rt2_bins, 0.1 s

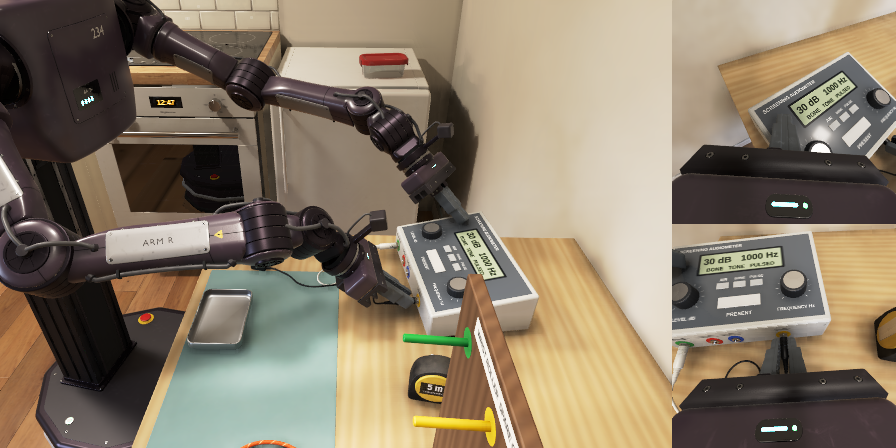R 739 -162 33, 72 22 -66, 30 -96 1, 11. L 825 29 84, 71 -29 -64, -38 -92 0, 0. Camera 753 -767 581, -17 81 -56, 98 21 0

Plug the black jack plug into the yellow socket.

0 129 129 128 128 128 128 255 128 128 128 128 128 128 254
